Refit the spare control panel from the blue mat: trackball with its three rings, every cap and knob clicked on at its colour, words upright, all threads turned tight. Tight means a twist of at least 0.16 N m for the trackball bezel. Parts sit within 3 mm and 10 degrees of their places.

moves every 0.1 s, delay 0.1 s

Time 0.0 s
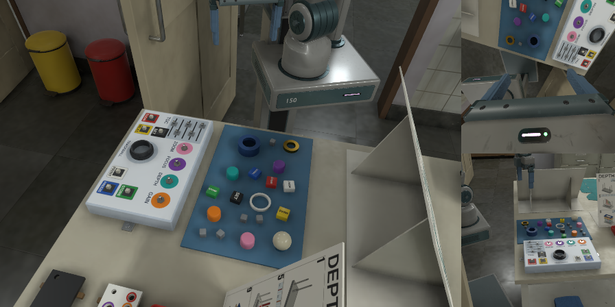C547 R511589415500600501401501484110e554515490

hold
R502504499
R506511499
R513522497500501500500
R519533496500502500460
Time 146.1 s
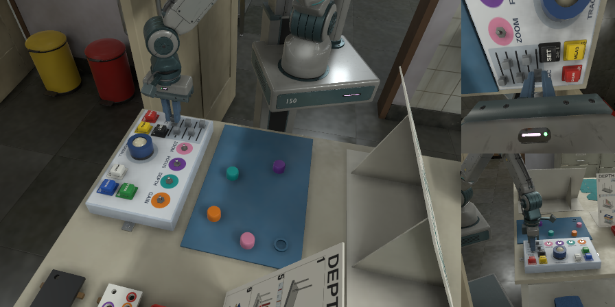C547 R467649422501600500403500524013e531535442

R500508500
R500507500
hold
hold
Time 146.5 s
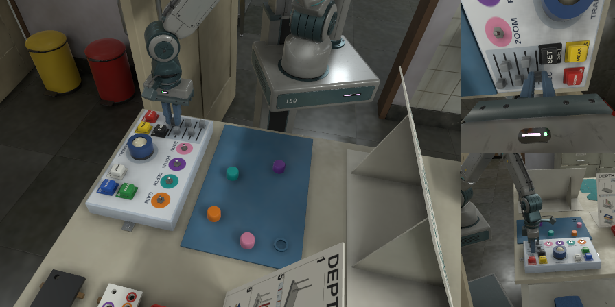C547 R467651422500600500403500524013e530535441

R500502500
R500499500
hold
R500499500500500500500
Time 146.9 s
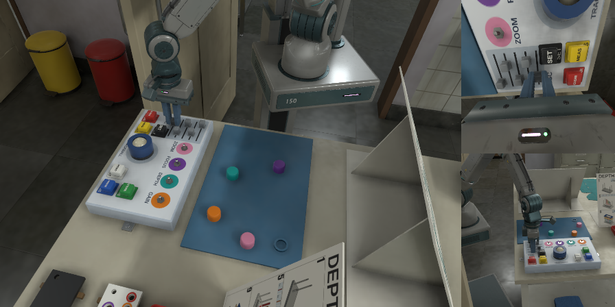C547 R467651421501600500403501524013e530535441

hold
hold
R500499501500500500510
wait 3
R500496499
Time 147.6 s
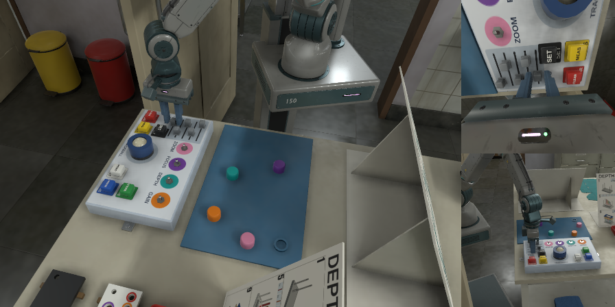C547 R467651422501600500403501524023e530535441

R500489500
R504483492
R512480479e517495497
R520484465500500500519
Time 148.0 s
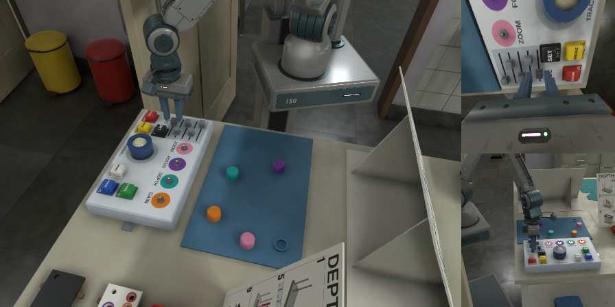C547 R468646420501600500403501524023e532534442

R525490456
R527496453
R527499451
R528501451
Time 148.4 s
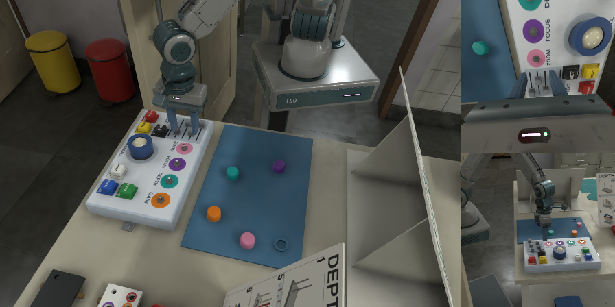C547 R478642402501600501403500524042e540534438

R528502451
R528503451
R528504452
R527505452
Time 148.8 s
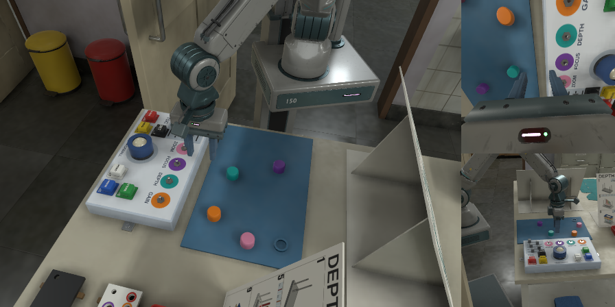C547 R489643382501600501403500524042e546538430

R527505452e513518477
R527506451e513520476
R528507452e512522477
R527509452e510524478
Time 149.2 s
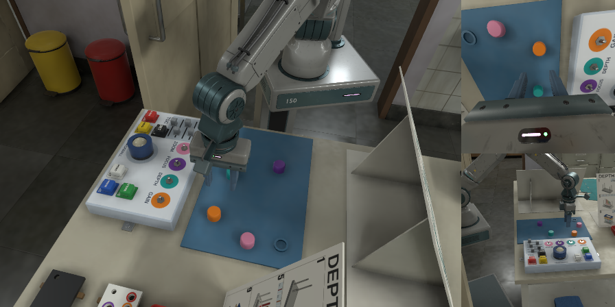C547 R500645362500600501403500524042e551545421

R527510453e508527478
R525510457e507526479
R520510465499499499500e505523483
R514509476
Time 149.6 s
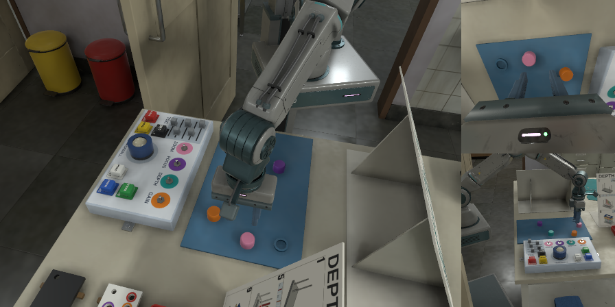C547 R510649343500600501403500524042e554556412

R508508487
R503505494
hold
hold
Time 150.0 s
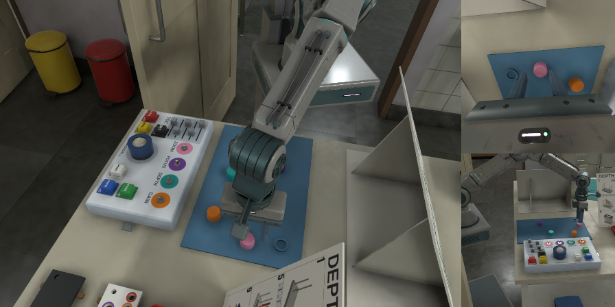C547 R513652338501600501403501523042e555561408

hold
hold
R498506500500500501500
R496512501501500501500
R497516501
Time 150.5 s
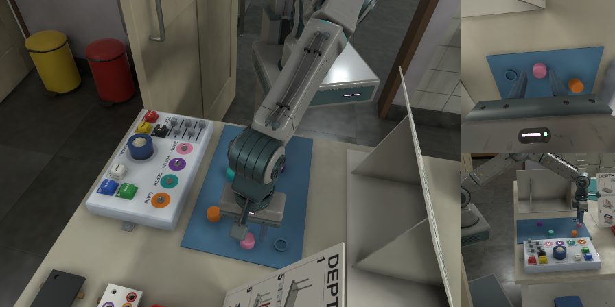C547 R513654338500600500403500523042e555562408

R498515500
R500512500
R500507500
R500503500
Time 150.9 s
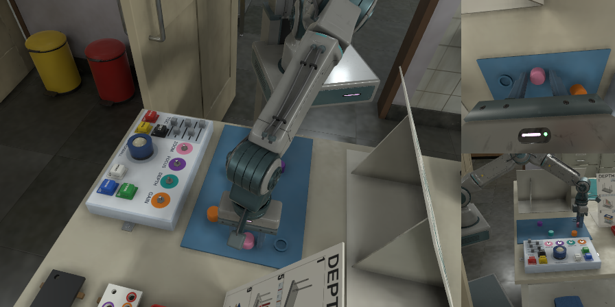C547 R512659338500600501403500523042e554565406

hold
R501500500500500500460
R501500500500500500460
R500500500500500500471
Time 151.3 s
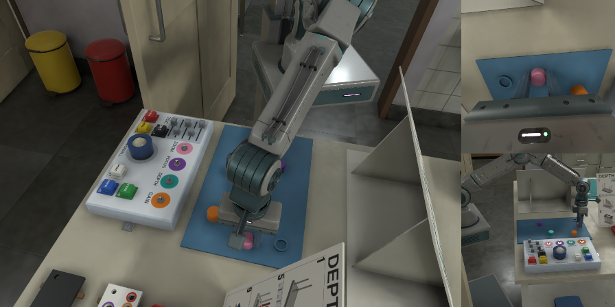C547 R512660338500600501403500523029e554565406

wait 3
R498494503
R495488508
R488482519
R482481530
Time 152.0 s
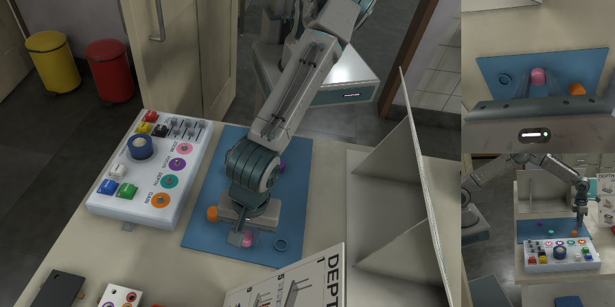C547 R511658340500600501403500523029e554563407

R476481538
R473483541
R473486543
R473488544
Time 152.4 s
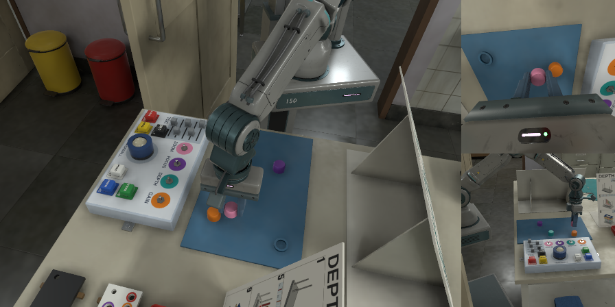C547 R502650354500600501403500523029e551552415

R472489545
R471490544
R472492544e491485518
R472493544
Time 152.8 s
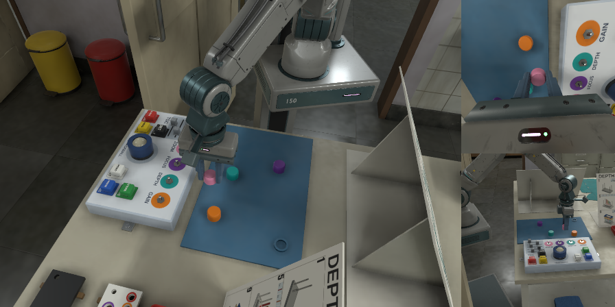C547 R491646372501600501403500523029e546543424

R472494545
R472496544
R476499538
R482502529
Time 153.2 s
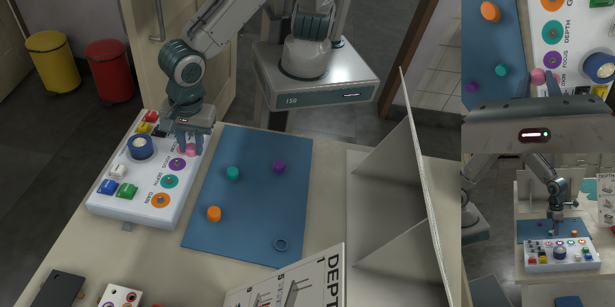C547 R480643390501600501403501523029e541538431

R489504518
R494505509
hold
R500501501500500501500
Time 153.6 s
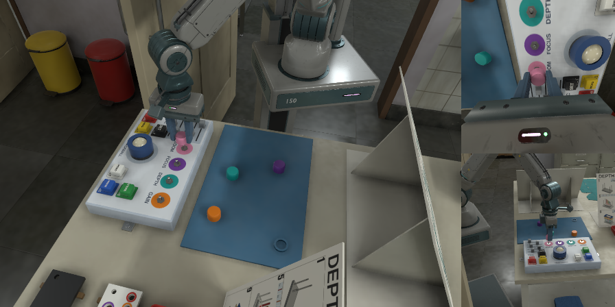C547 R475645399501600501403501523029e538537434

hold
hold
R502501499
R503503499
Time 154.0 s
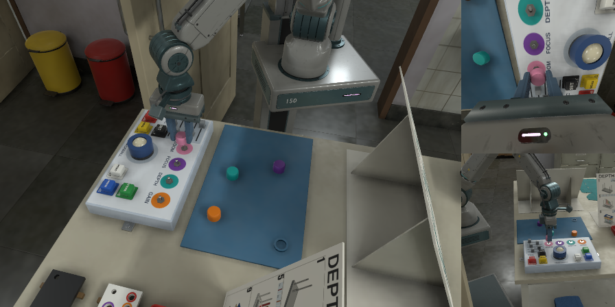C547 R475645399500600501403500523029e538537434

R503504500
R501505500
R500506500
R500508500
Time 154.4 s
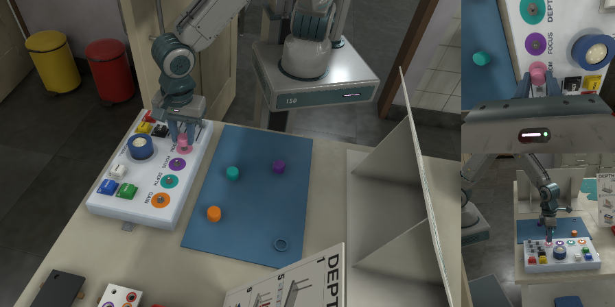C547 R475646399500600501403500523029e538537434

R500509500
R500510500
R500510500
R500509500
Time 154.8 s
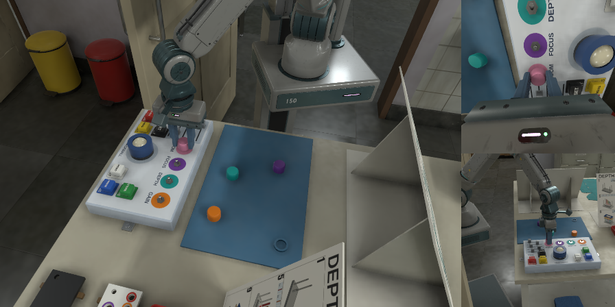C547 R475650399500600501403500523029e537539432

hold
R500507500500500500500
hold
hold
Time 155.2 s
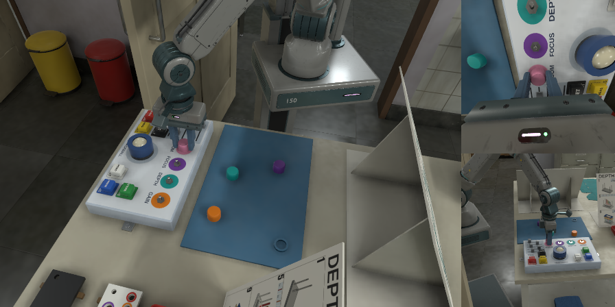C547 R476651399500600501403500523029e537539432

R500503500
R500499500
R500498500
hold
hold
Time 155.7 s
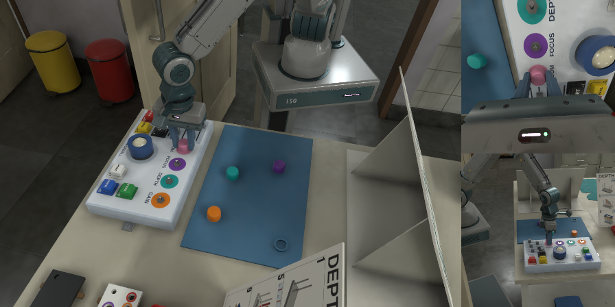C547 R476651399500600501403500523029e537539432

R500500500
hold
hold
hold
R500500500500500500512
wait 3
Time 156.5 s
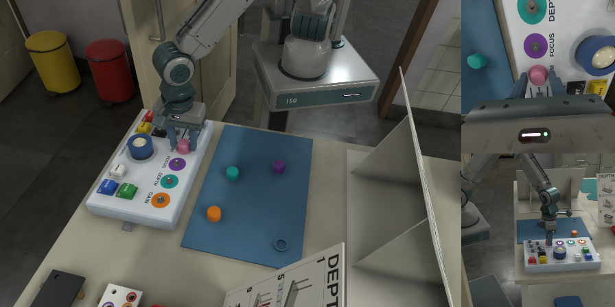C547 R476651399500600501403500523041e537539432

R500497500
R500489500
R504479500
R515469498
R529468496
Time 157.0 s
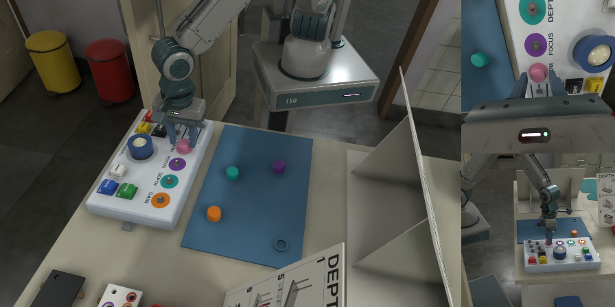C547 R476647399500600501403500523041e538537434

R544478493
R554491491
R559502490
R559508491
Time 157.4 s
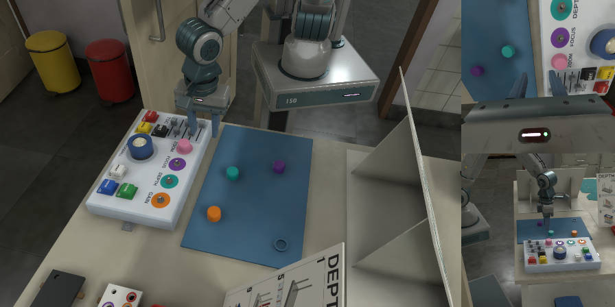C547 R492637396500600501403500523041e549530441

R557513491
R556516491
R556519491
R552520492
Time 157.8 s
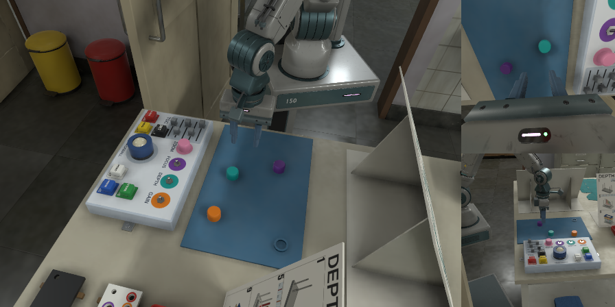C547 R515642393500600501403500523041e559527443

R542520494
R529518496e513505492
R516513497e508505493
R508508499e504503495
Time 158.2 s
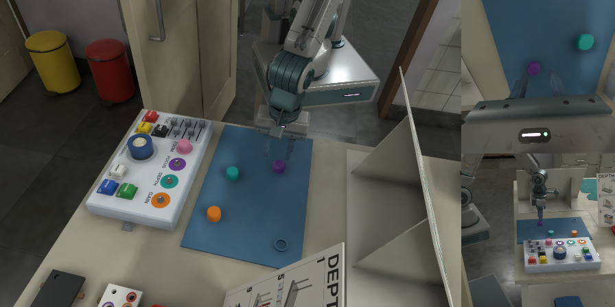C547 R533650390500600501403500523041e566528441

R502504500
hold
hold
hold
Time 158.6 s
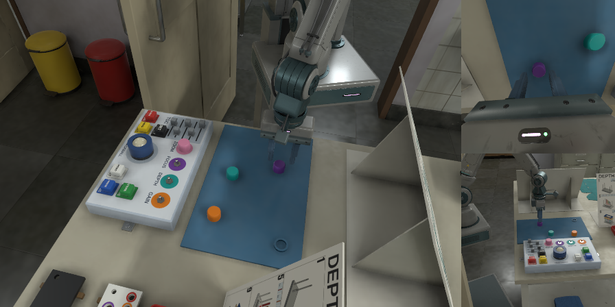C547 R535652390500600501403500523041e567529439

R499505500
R498512500
R498516500
R499515499
R500512500
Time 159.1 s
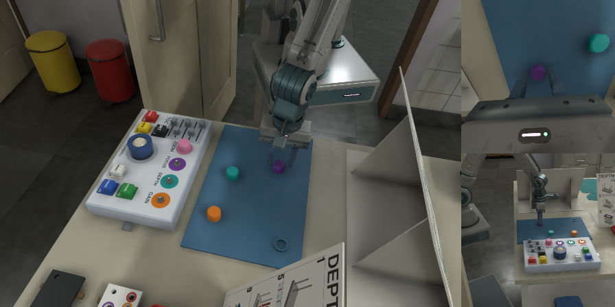C547 R534656390500600501403500523041e566531437

R500507500
R500503500
hold
R500500500
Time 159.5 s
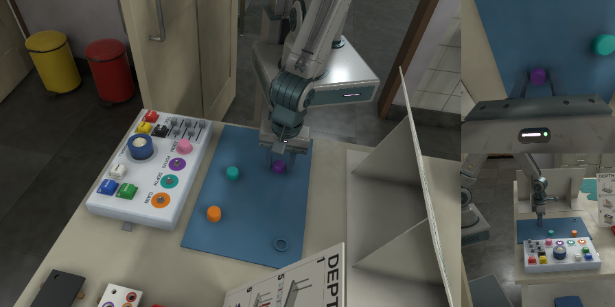C547 R534660390500600501403500523041e566533434

R500500500500500500460
hold
hold
hold
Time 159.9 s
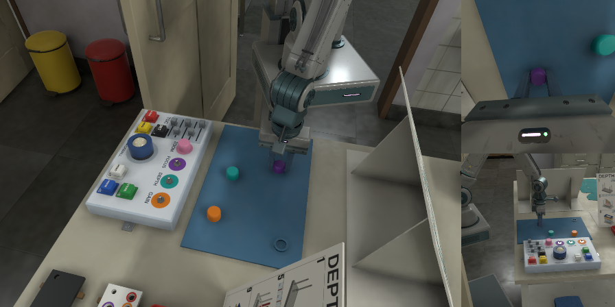C547 R534660389500600501403500523029e566533434

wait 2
R496494500
R490487500
R477481499
R465480498
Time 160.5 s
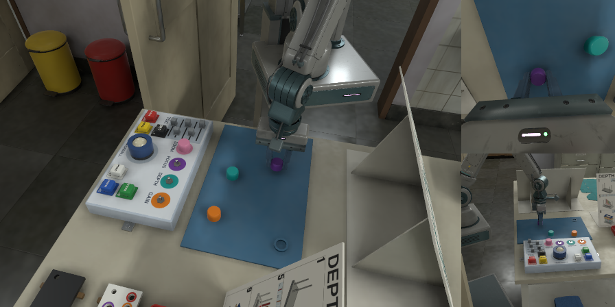C547 R532656389500600501403500523029e565532435

R454480497
R449482497
R447485497
R446488497
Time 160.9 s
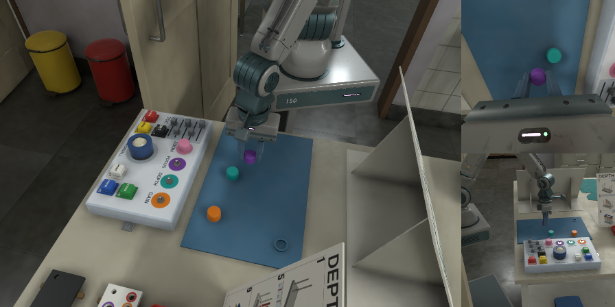C547 R513649388501600501403500523029e558531436

R446489497
R445491497e476513489
R445493497e475515488
R447496497e473516488
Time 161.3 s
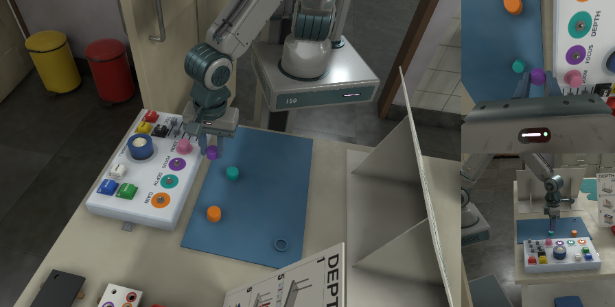C547 R491644387501600501403500523029e548535433

R454499497e474515491
R465502498e479514493
R479504499e487510495
R489504499
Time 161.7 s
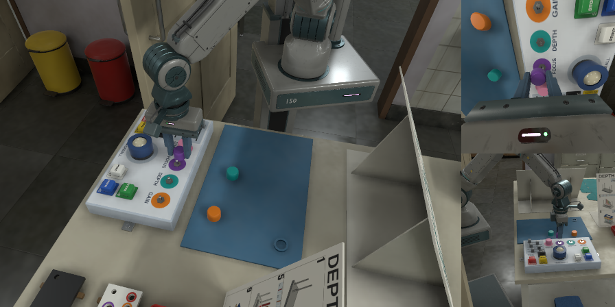C547 R473644386501600501403500524029e537542429

hold
hold
hold
hold
R500501500
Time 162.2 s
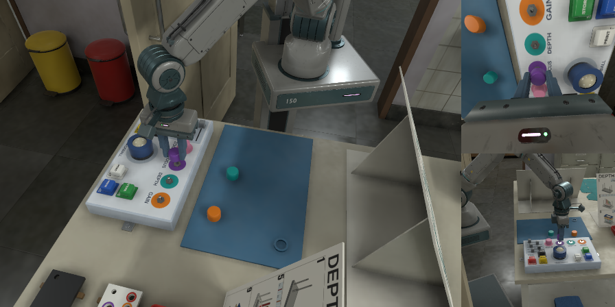C547 R472645386500600501403500523029e535543428

R500502500
R501504500
R501507500
R501509500
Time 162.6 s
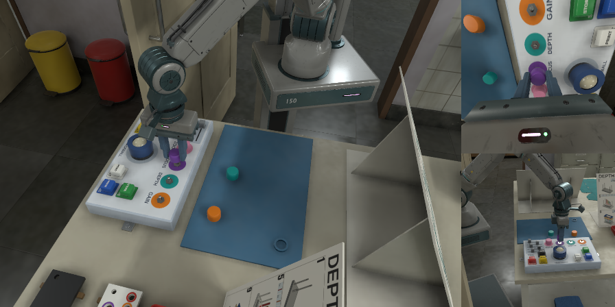C547 R472646386500600501403500523029e535544428

R500509500
R500509500
R500509500
R500510500
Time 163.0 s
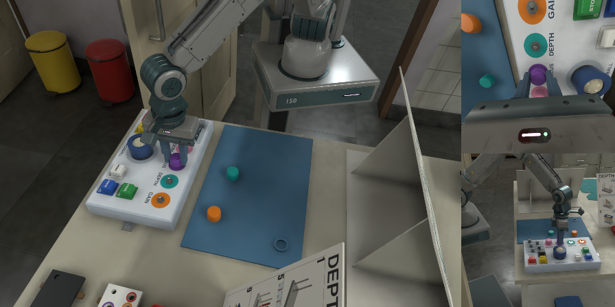C547 R472650386500600501403500523029e534545426

R500508500
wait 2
R500503500
R500500500
R500499500
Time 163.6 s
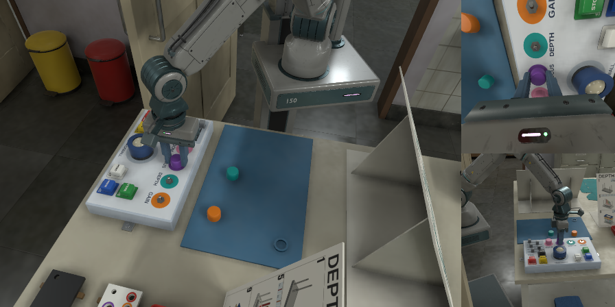C547 R472651386500600501403500523029e534545426

hold
hold
R500499500500499500512
hold
R500499500
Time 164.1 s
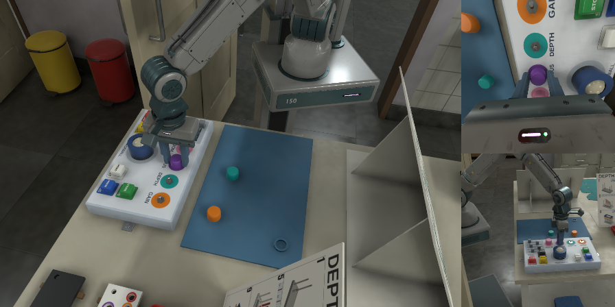C547 R472651386500600501403500523041e534545426

hold
R500496500
R500488500
R506479500
R516471499
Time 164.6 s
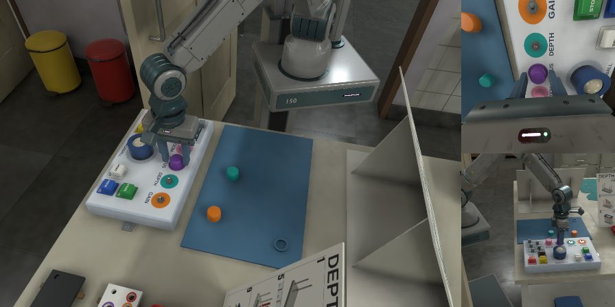C547 R472649386500600501403500523041e534544427

R531475498
R546489497500501499500
R555505497
R556516497
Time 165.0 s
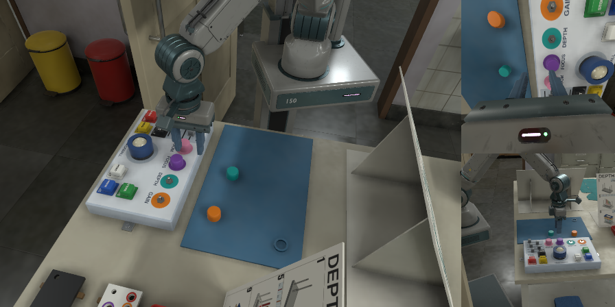C547 R484640385501600500403501523041e543537432

R548522498
R535525498
R520522499500500500500e510505491
R509516499e505505492
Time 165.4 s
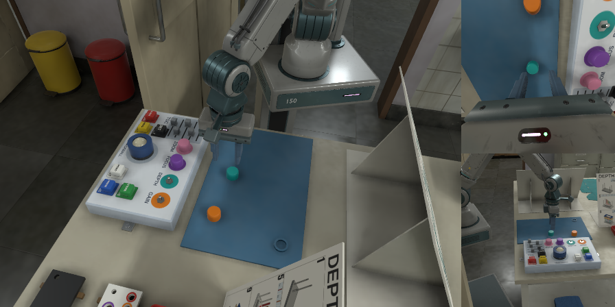C547 R503648384501600501403501523041e551535432

R503509499
hold
hold
hold
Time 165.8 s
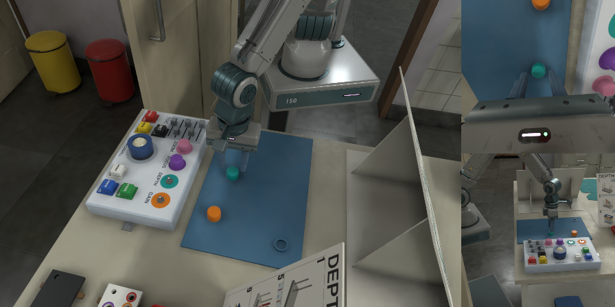C547 R505652384501600501403501523041e553536430

R500505500
R499511500
R500516500500500501500
R500516500
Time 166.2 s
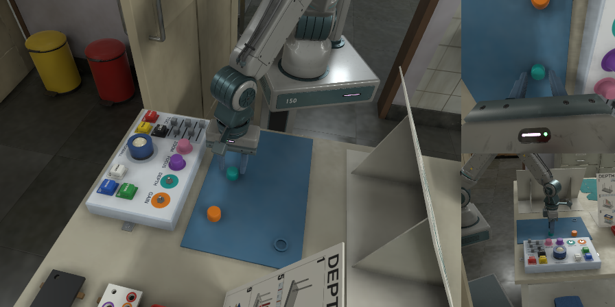C547 R505655384501600501403501524041e552537429

R501512500
R500507500
hold
hold
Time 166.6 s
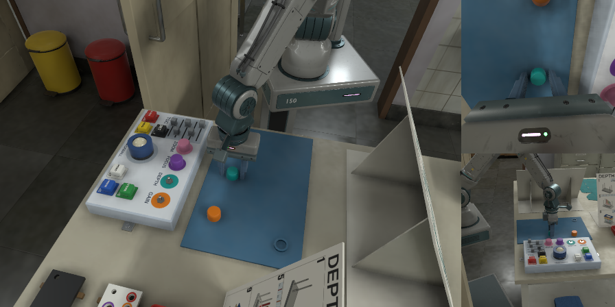C547 R505660384500600501403500523041e551539427

hold
R499500500500500500460
hold
R500500500
